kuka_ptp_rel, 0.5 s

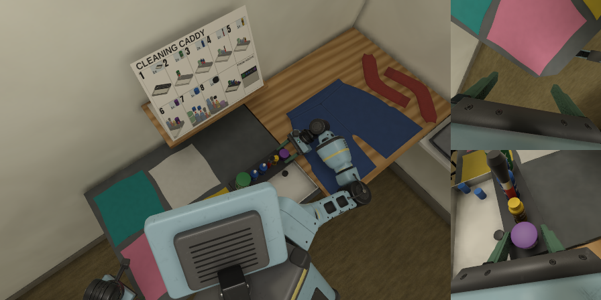R joints -30 45 72 97 117 -96 -90, 203 -584 59, 37 60 -71, 85 -52 1, 60. L joints 124 48 -73 120 99 -104 -16, 435 201 184, 0 0 -100, -100 0 0, 110. Torso joints 315. Base. Camera 188 -29 1210, 21 -35 -92, -86 -52 0

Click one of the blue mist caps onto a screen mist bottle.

R: PTP_REL {A1 -3.33, A2 2.15, A3 6.92, A4 -4.98, A5 2.96, A6 -5.38, A7 -1.06}
